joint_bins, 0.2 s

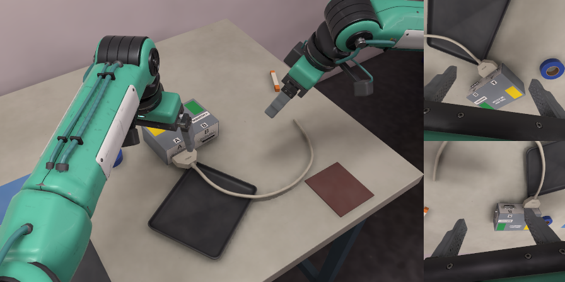R joints 84 23 -79 95 -109 80 -136, 659 1 185, 33 23 -91, -46 88 6, 87. L joints 90 43 -88 82 94 -81 -6, 701 250 156, 9 -19 -98, 71 70 -7, 110. Torso joints 642. Camera 205 419 711, 59 -33 -74, -49 -87 0

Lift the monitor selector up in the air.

124 123 125 132 116 113 121 195 122 110 132 103 131 132 91 255 128
